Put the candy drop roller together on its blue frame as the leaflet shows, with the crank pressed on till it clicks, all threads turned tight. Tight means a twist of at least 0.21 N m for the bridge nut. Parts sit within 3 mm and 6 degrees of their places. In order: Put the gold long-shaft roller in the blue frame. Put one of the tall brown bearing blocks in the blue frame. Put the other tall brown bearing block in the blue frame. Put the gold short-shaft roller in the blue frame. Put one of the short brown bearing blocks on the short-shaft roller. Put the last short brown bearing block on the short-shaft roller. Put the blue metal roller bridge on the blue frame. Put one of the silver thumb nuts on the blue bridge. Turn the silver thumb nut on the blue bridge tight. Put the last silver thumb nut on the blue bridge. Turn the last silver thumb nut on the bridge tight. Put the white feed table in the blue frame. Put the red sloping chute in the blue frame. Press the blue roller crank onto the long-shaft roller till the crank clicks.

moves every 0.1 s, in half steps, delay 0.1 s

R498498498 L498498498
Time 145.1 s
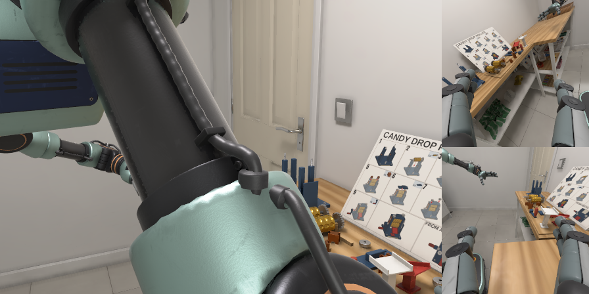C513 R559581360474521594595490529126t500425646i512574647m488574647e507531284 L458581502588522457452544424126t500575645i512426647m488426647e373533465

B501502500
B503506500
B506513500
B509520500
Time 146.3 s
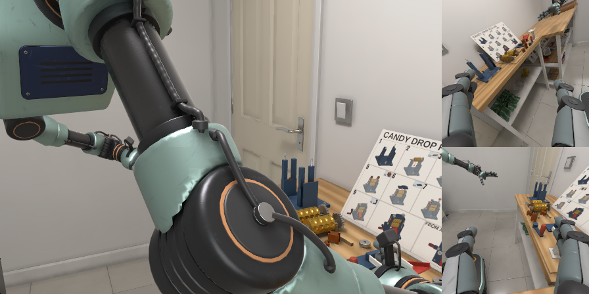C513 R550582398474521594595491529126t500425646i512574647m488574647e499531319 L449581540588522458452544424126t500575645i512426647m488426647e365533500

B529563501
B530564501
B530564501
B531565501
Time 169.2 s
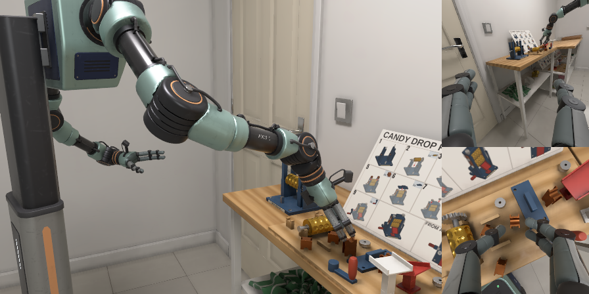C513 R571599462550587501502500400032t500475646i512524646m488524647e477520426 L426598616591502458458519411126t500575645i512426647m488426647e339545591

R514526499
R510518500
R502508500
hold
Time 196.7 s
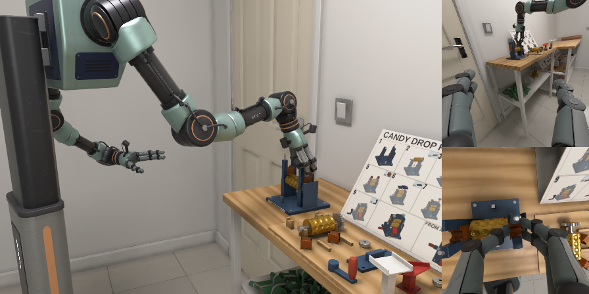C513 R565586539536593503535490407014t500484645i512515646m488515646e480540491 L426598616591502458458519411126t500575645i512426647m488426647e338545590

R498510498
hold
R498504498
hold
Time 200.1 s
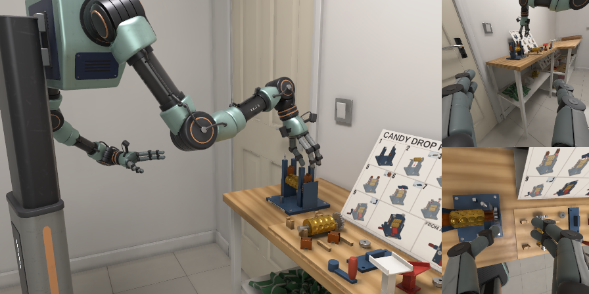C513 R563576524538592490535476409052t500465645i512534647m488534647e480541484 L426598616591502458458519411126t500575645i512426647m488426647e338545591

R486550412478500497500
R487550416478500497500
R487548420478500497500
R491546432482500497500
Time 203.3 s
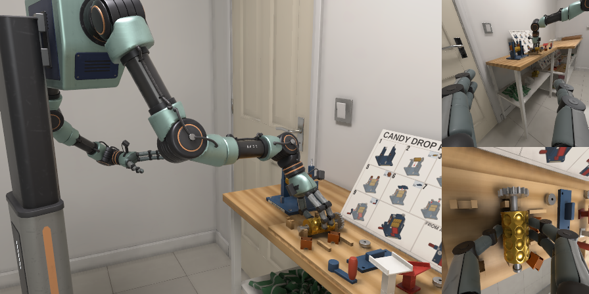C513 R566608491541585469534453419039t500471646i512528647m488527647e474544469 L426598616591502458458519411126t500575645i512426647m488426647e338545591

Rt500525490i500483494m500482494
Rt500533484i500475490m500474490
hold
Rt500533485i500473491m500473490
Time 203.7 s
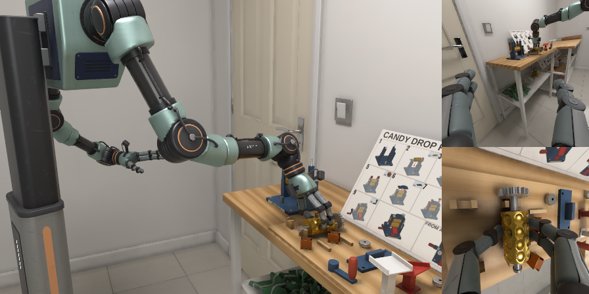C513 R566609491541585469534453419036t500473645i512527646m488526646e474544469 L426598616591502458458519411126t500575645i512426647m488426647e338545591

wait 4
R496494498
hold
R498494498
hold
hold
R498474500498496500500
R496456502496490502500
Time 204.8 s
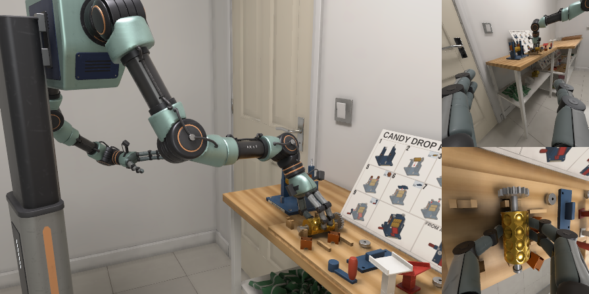C513 R565608491541585469535453419036t500473645i512527646m488526646e474544469 L426598616591502458458519411126t500575645i512426647m488426647e338545591

R494448506492482502500
R486452513488476506500
R485460517484470509500
R485468519482464509500
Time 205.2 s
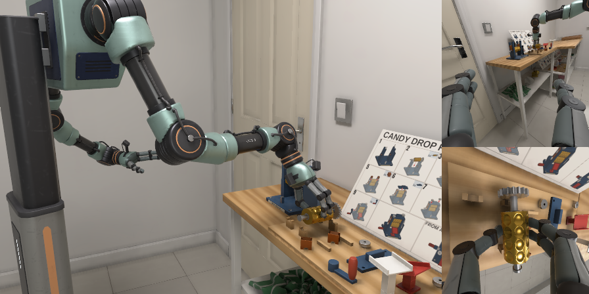C513 R564600493543585469548450428036t500473645i512527646m488526646e473544466 L426598615591502458458519411126t500575645i512426647m488426647e338545591

R483476517480462509500
R485478517480462509500
R485480517480462509500
R483480517480460509500
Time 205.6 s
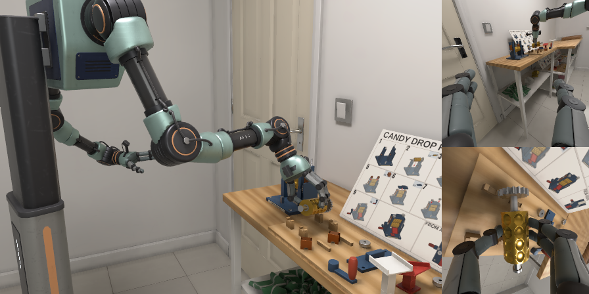C513 R562596496546583469569445453036t500473645i512526646m488526646e471545467 L426598616591502458458519411126t500575645i512426647m488426647e338545591

R483480517480460509500
R483478517480462509500
R483478515480462509500
R483480517482462509500
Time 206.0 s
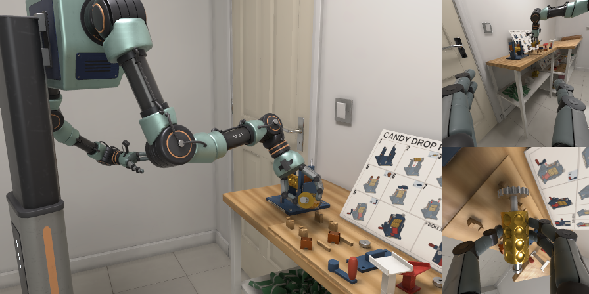C513 R559593500549582471582445484036t500473645i512526646m488526646e467547468 L426598616591502458458519411126t500575645i512426647m488426647e338545591

R483482517480462511500
R485480517480462509500
R485478517480462509500
R483478517480462509500
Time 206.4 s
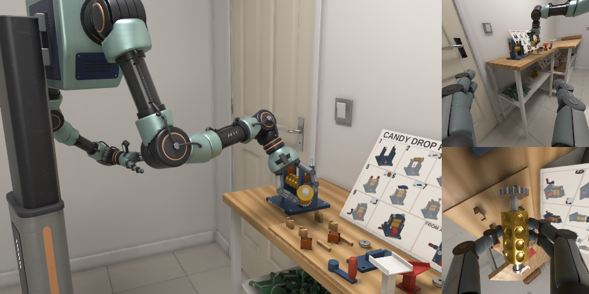C513 R556591503551582473586451513036t500473645i512526646m488526646e464548469 L426598616591502458458519411126t500575645i512426647m488426647e338545591

R483480517480460509500
R485480515480460509500
R487480515480462509500
R487480517480462509500
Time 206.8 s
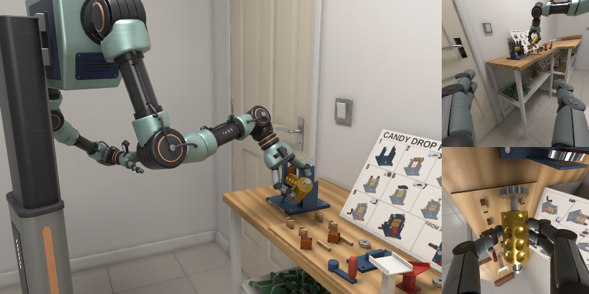C513 R553588507553582477579462548036t500473645i512527646m488526646e462549470 L426598616591502458458519411126t500575645i512426647m488426647e338545591

R489480518478462509500
R489478518478462509500
R489478518478464509500
R491480518478464507500
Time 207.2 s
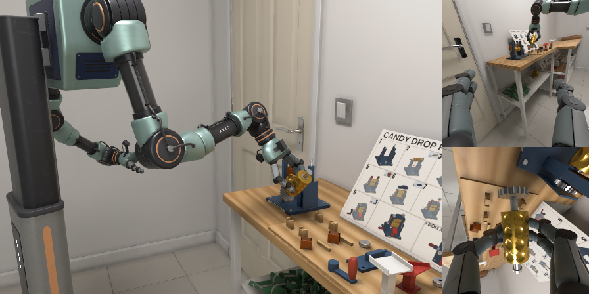C513 R552586511553582479564477574036t500473645i512527646m488526646e460549472 L426598616591502458458519411126t500575645i512426647m488426647e338545591

R493480520478462507500
R493480518478462507500
R493480520478462507500
R493480520478462507500
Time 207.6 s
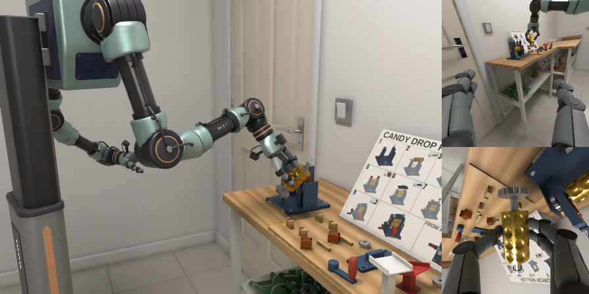C513 R551583515555581481541494591036t500473645i512527646m488526646e459550476 L426598616591502458458519411126t500575645i512426647m488426647e338545591

R495478520478462507500
R497478520478462505500
R499478520476462505500
R499480520476464505500
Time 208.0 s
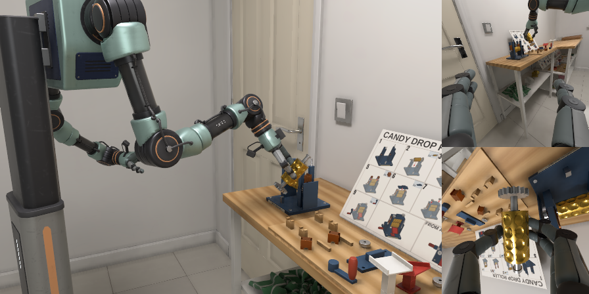C513 R551580520556581483513512598036t500473645i512527646m488526646e458550479 L426598616591502458458519411126t500575645i512426647m488426647e338545590

R499480520476464505500
R501480522478462505500
R501478522478462505500
R501480522476462503500
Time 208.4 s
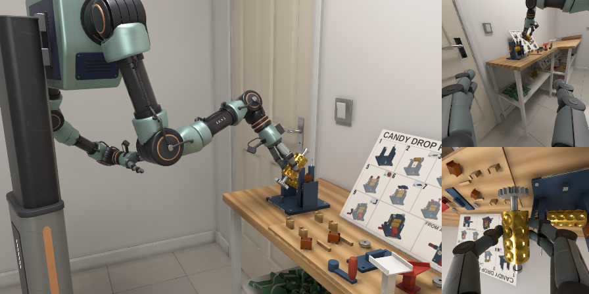C513 R551578524557581484488527596036t500473645i512527647m488526647e458550484 L426598616591502458458519411126t500575645i512426647m488426647e338545590

R503480522476464503500
R505478524476462503500
R505478522478462503500
R505480522476462503500
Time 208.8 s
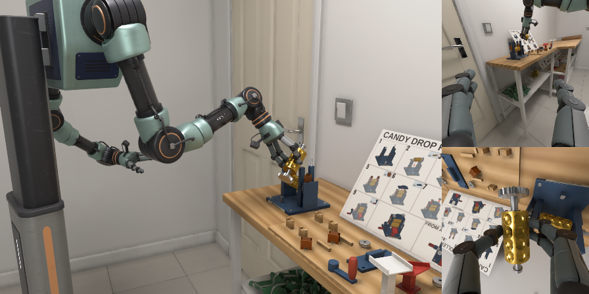C513 R553575529559580486462543582036t500473645i512527647m488526647e459549489 L426598616591502458458519411126t500575645i512426647m488426647e338545590

R507480522476462501500
R505480524476462501500
R505480522476464503500
R507478524476464503500
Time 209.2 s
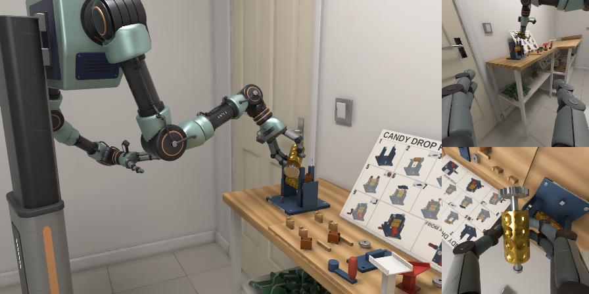C513 R555572535561578489438556555036t500474645i512527647m488527647e459549493 L426598616591502458458519411126t500575645i512426647m488426647e338545590

R507478522478462503500
R505478522478462503500
R505478522476462503500t500532486i500472490m500472489
R505480524476462503500
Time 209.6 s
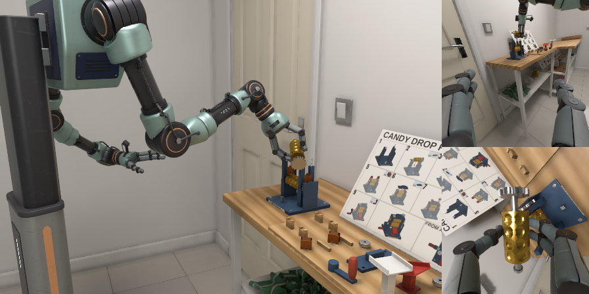C513 R557569540562578492426561529036t500474645i512527647m488527647e462547496 L426598616591502458458519411126t500575645i512426647m488426647e338545590

R507478524476462501500
R505482522478464501500
R505486520478466503500
R505496518480468503500
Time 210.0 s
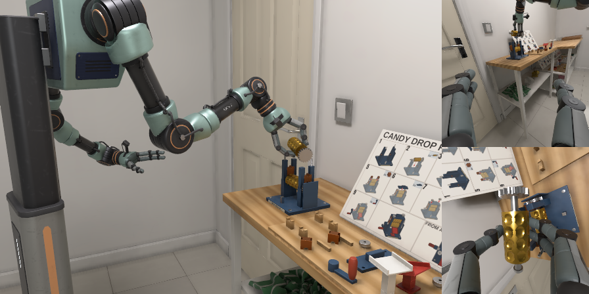C513 R560567546562578496422562492036t500474645i512527647m488527647e464545500 L426598616591502458458519411126t500575645i512426647m488426647e338545590

R505510516482472503500
R502520512486476501500
R498528506492486500500
R496528502498494500500
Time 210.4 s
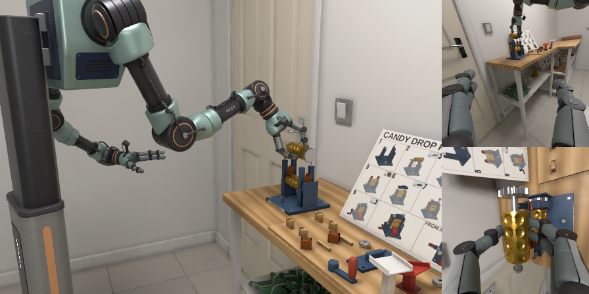C513 R561571549561579498425558469036t500474645i512527647m488527647e465544502 L426598616591502458458519411126t500575645i512426647m488426647e338545590

R496514500500498500500
R496500498
hold
hold
hold
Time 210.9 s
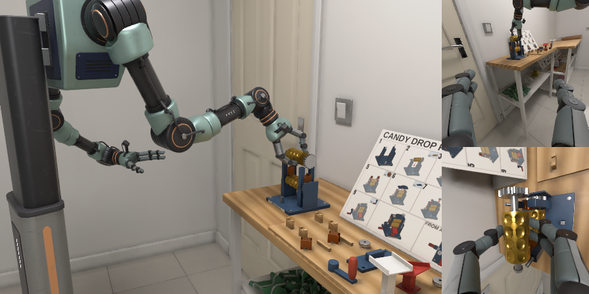C513 R561576550561579498425557468036t500474645i512527647m488527647e465545501 L426598616591502458458519411126t500575645i512426647m488426647e338545590

R496490496500502502500
R496492496498502504500
R498492498
R496496498498502502500
R496498498
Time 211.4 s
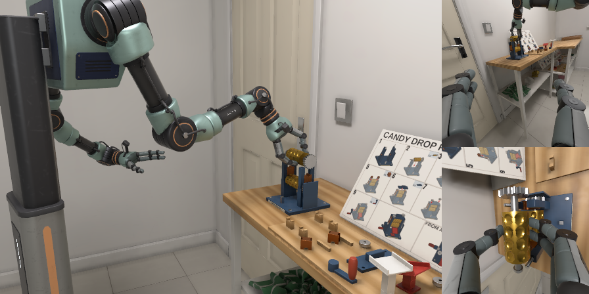C513 R561576549560580497423556468036t500474645i512527647m488527647e466544502 L426598616591502458458519411126t500575645i512426647m488426647e338545590

R496500498
R496500498
R496502498
R496502498
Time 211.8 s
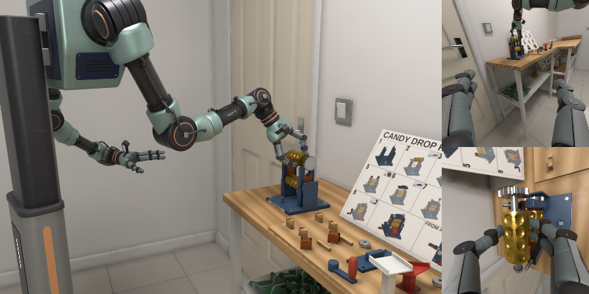C513 R561577549559581496423555468036t500474645i512527647m488527647e466544502 L426598616591502458458519411126t500575645i512426647m488426647e338545590

R496502498
R496500498
R496500498
R496502498
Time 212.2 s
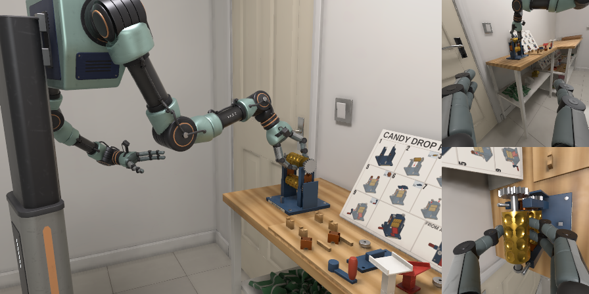C513 R561580549559581496423555468036t500474645i512527647m488527647e465544502 L426598616591502458458519411126t500575645i512426647m488426647e338545590

R496502498
R496502498
R496500498
R496502498
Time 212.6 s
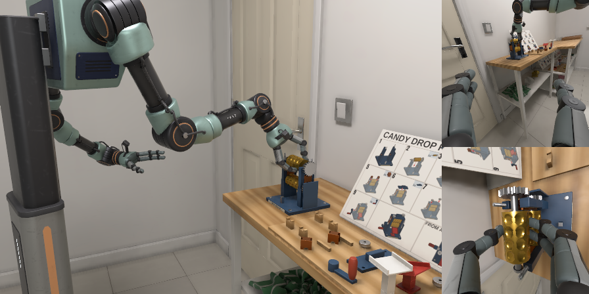C513 R561582549559581496423555468036t500474645i512527647m488527647e465544502 L426598616591502458458519411126t500575645i512426647m488426647e338545590

R496502498
R496502498
R496500500
R496500500
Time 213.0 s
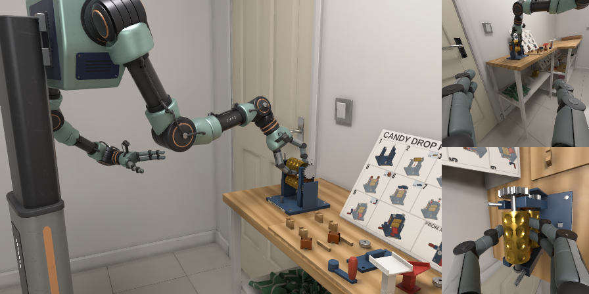C513 R561584549559581496423555468036t500474645i512527647m488527647e465545501 L426598616591502458458519411126t500575645i512426647m488426647e338545590

R496500500
R494502498
R494502498
R496502498
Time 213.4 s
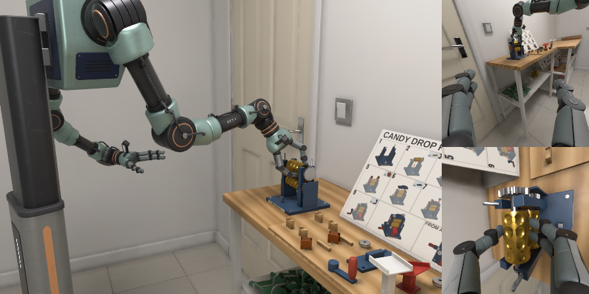C513 R561586550559580496423555468036t500474645i512527647m488527647e465545501 L426598616591502458458519411126t500575645i512426647m488426647e338545590

R498498500
R498498500
hold
hold
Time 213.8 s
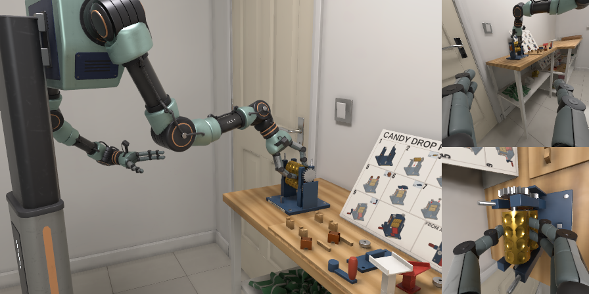C513 R561587550559581496423555468036t500474645i512527647m488527646e465545501 L426598616591502458458519411126t500575645i512426647m488426647e338545590

R498494498
hold
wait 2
R498498498t500520494i500482495m500482495
Rt500503499i500497499m500497499
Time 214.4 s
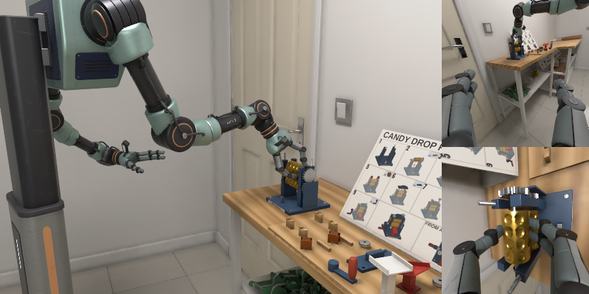C513 R561587550559581496423555468036t500474645i512527647m488527646e465545501 L426598616591502458458519411126t500575645i512426647m488426647e338545590

Rt500499500i500501500m500501500
R500498500t500498500i500502500m500503500
Rt500497500i500503500m500503500
Rt500495500i500504500m500503500
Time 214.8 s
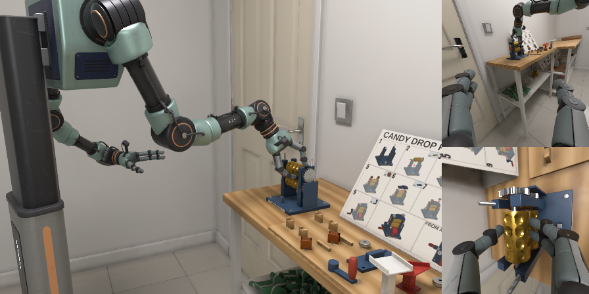C513 R561587550559581496423555468040t500472645i512530647m488529647e465545501 L426598616591502458458519411126t500575645i512426647m488426647e338545591

Rt500495500m500503500
hold
Ri500500499m500501500
hold
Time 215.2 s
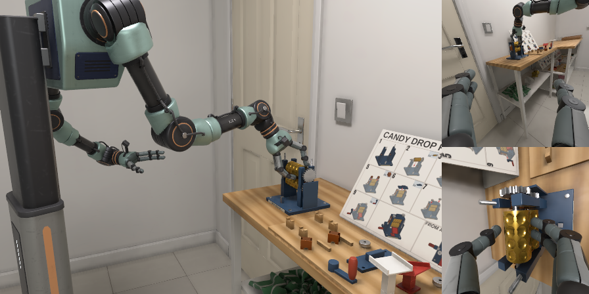C513 R561587550559580496423555468050t500467645i512534647m488533647e465544502 L426598616591502458458519411126t500575645i512426647m488426647e338545591

R494494496i500499500
R484478495500502500500
R474466493504508500500t500505500i500496500m500495500
R468462489510520500500i500495500
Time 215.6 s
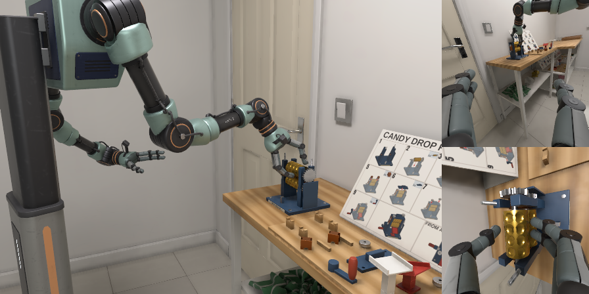C513 R559584549559580496423555469049t500466645i512533647m488533647e464545501 L426598616591502458458519411126t500575645i512426647m488426647e338545591

R467466481516532497500i500495500m500495500
R477480475520542497500t500505500i500495500m500495500
R487492469524550499500t500504500i500495500m500495500
R493498464528558499500t500505499i500496499m500496499
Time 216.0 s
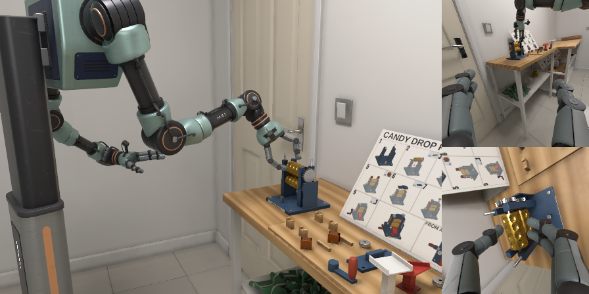C513 R553579545558581491419558498038t500472645i512527646m488527647e459547501 L426598616591502458458519411126t500575645i512426647m488426647e338545591

R493502464528558499500t500501500i500499500m500498500
R493504464528560499500t500505499i500497499m500496499
R493504464530560499500t500500501i500500501m500499501
R493502464530558497500t500504499i500497499m500497499
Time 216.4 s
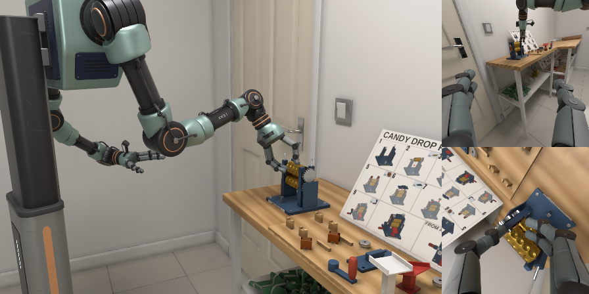C513 R552580538553583483429554545030t500476645i512524646m488523646e460547499 L426598616591502458458519411126t500575645i512426647m488426647e338545591

R493502464528560499500t500498501i500500501m500501501
R492504462528560499500m500501500
R493504464530558499500
R493504464530558499500
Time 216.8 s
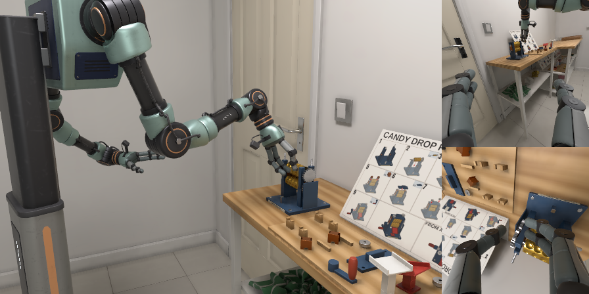C513 R550581530546586480458541581031t500476646i512524647m488523647e462547494 L426598616591502458458519411126t500575645i512426647m488426647e338545591

R495502464528560499500
R495502464528560499500
R495502464528558497500
R495504464528558497500
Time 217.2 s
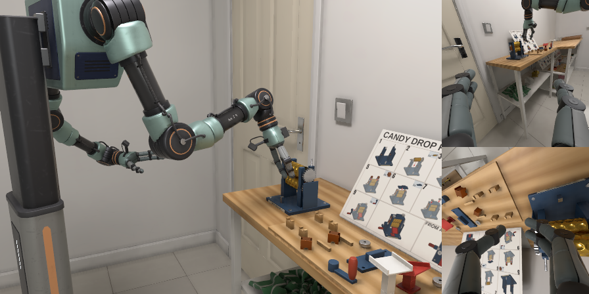C513 R549582523538590480500521598031t500475646i512524647m488524647e466547486 L426598616591502458458519411126t500575645i512426647m488426647e338545591

R497504464526560497500
R499502466524562497500
R501502466524562497500
R503504466524562495500
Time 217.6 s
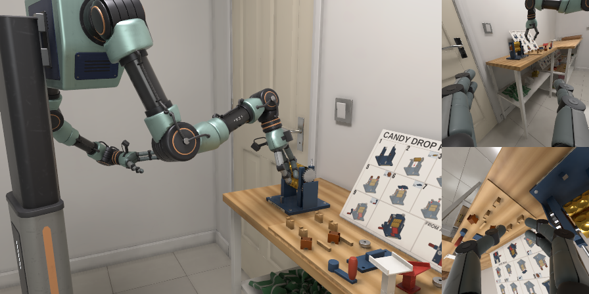C513 R548583515531593482544502590031t500475646i512524647m488524647e470547478 L426598616591502458458519411126t500575645i512426647m488426647e338545591

R503504466522562495500
R505504468522564495500
R507502470520562495500
R509502470518564495500
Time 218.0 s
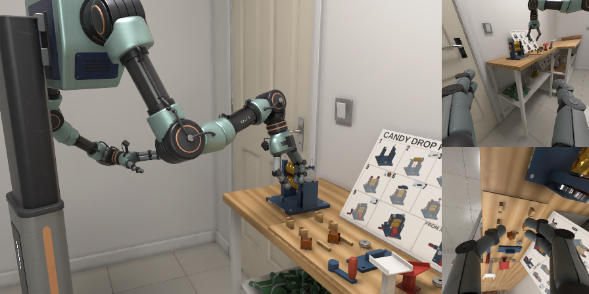C513 R549584509527595484576489564031t500475646i512524647m488524647e473544469 L426598616591502458458519411126t500575645i512426647m488426647e338545591

R511504470516566497500
R513504471516564497500
R515502471514564495500
R515502471512564496500
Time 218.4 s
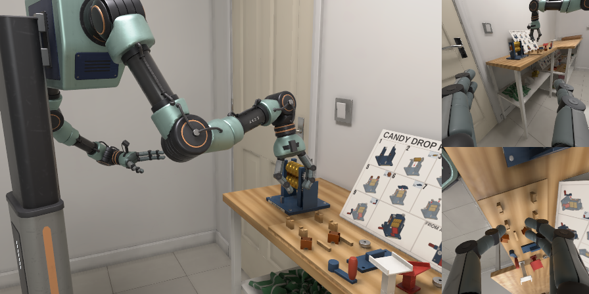C513 R552585502521596484597481514031t500475646i512524647m488524647e478541464 L426598616591502458458519411126t500575645i512426647m488426647e338545591

R517502471512566498500
R517502473512564498500
R519502473510566498500
R519502473510564500500
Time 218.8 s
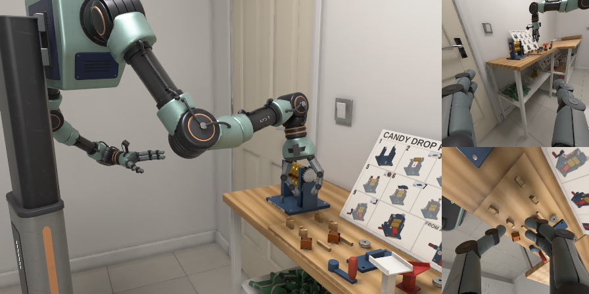C513 R556586497516597483593480470031t500475646i512524647m488524647e482538461 L426598616591502458458519411126t500575645i512426647m488426647e338545591

R519502473510564500500
R521502473510564498500
R519504473510566498500
R519502473510566498500
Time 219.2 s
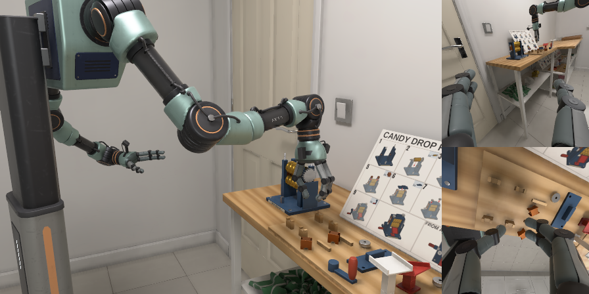C513 R561587491507599485563484424031t500475646i512524647m488524647e487534460 L426598616591502458458519411126t500575645i512426647m488426647e338545591

R519502473510564498500
R519502473510566498500
R519502475510564498500
R519502471510564498500
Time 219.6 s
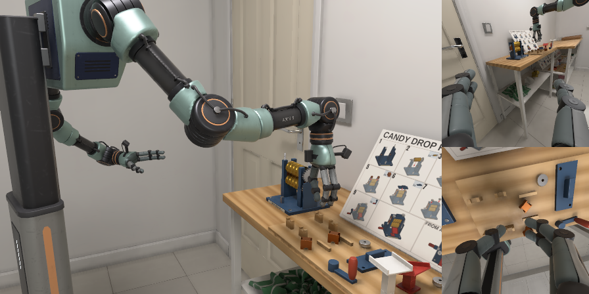C513 R565588486502599490519490402031t500475646i512524647m488524647e491530458 L426598616591502458458519411126t500575645i512426647m488426647e338545591

R517504473510564498500
R515504475510560498500
R515510477508554498500
R513520479506546498500
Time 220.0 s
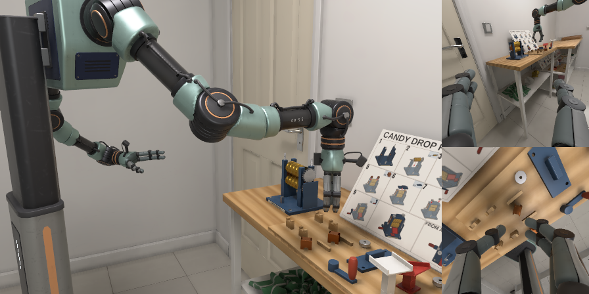C513 R569590480500600497473497404031t500475646i512524647m488524647e494527455 L426598616591502458458519411126t500575645i512426647m488426647e338545591

R507528486506534500500
R504532492504520500500
R502528498500510498500
R498514500
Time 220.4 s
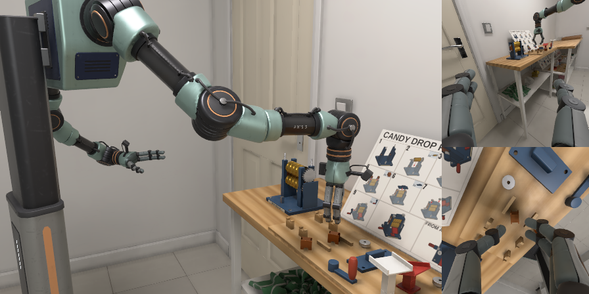C513 R571596478500600500453500412031t500475646i512524647m488524647e495526456 L426598616591502458458519411126t500575645i512426647m488426647e338545591

hold
hold
R498498498
R498504498
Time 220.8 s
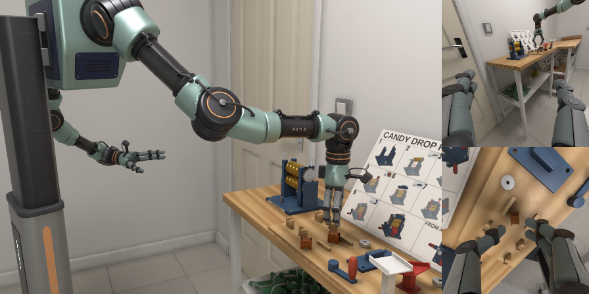C513 R571598478501600500452500412031t500475646i512524647m488524647e495526457 L426598616591502458458519411126t500575645i512426647m488426647e338545591

R500518500502498500500
R500530502
R498536500
R498536500500500500500
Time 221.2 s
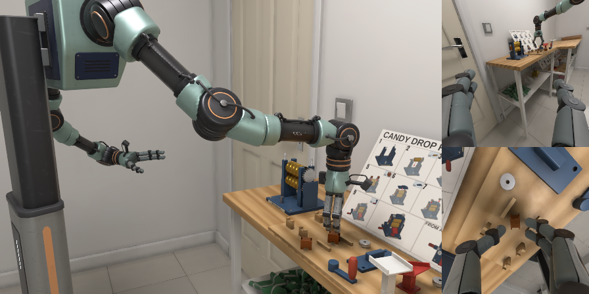C513 R572603478500600501453501412031t500475646i512524647m488524647e496527459 L426598616591502458458519411126t500575645i512426647m488426647e338545591

R498528500
R498516500
hold
hold
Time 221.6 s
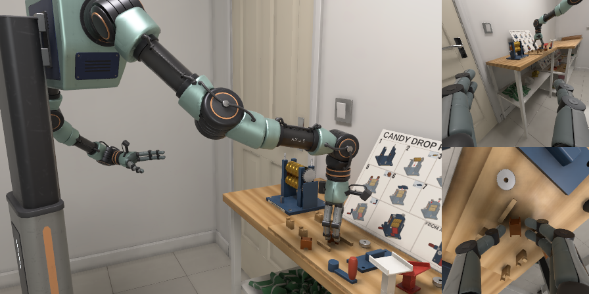C513 R572608478500600501452501412031t500475646i512524647m488524647e497527463 L426598616591502458458519411126t500575645i512426647m488426647e338545591

hold
Rt500506500i500494500m500493500
Rm500489500
Rt500506500i500494500m500495500
Rt500506500i500494500m500495500
